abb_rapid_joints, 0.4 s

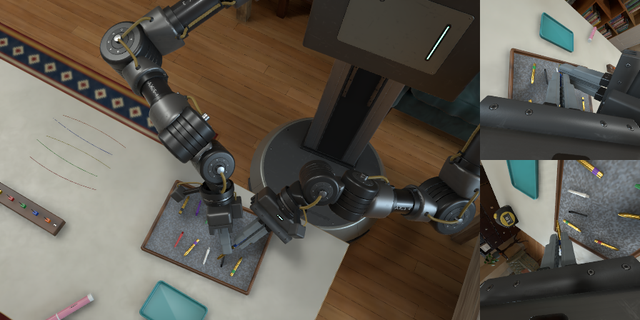R joints 64 39 -72 107 -57 -31 22, 586 -149 89, 47 39 -79, -73 -33 -60, 6. L joints 37 2 -58 99 -14 -66 -97, 564 -123 101, 67 -47 -57, -20 -86 48, 4. Torso joints 715. Camera 826 -57 1033, -42 -14 -90, -41 91 5
T_ROB_R: MoveAbsJ [64.3,39.3,-72.0,107.1,-57.4,-30.7,21.6], vmax, fine, tool0;
T_ROB_R: g_MoveTo 5.9;
T_ROB_L: MoveAbsJ [36.9,2.1,-58.3,98.7,-14.0,-65.7,-96.7], vmax, fine, tool0;
T_ROB_L: g_MoveTo 3.7;
Set_torso [714.8];

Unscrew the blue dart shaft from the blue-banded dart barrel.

T_ROB_R: MoveAbsJ [64.1,39.4,-72.0,107.2,-57.0,-31.0,21.4], vmax, fine, tool0;
T_ROB_R: g_MoveTo 0.2;
T_ROB_L: MoveAbsJ [23.4,-7.5,-45.4,99.3,3.9,-66.5,-73.1], vmax, fine, tool0;
T_ROB_L: g_MoveTo 0.0;
